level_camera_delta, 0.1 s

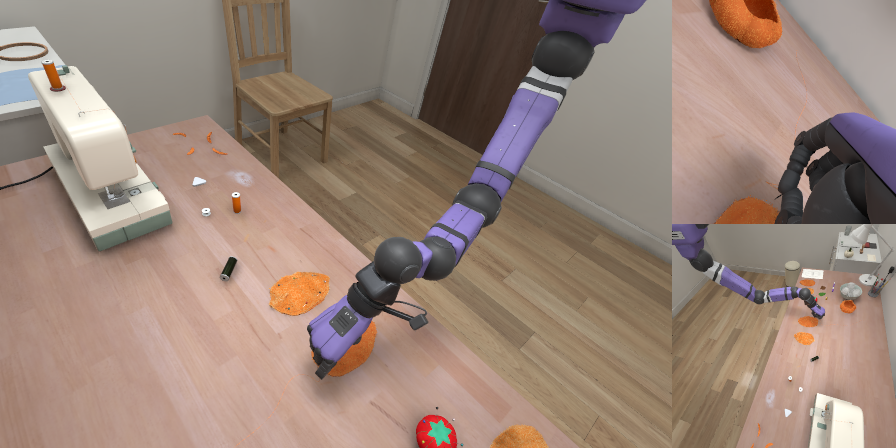R 58 652 336, -8 99 7, -73 -1 -69, 0, tips 14 46 100, 22 51 100, 7 33 70, -8 28 65, -17 31 56. Base. Camera 688, 7 68 73, 99 -10 0

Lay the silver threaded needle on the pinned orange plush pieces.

R484490546491494506500t506512492i499492494m500500500r500500499l501500501 B500500500
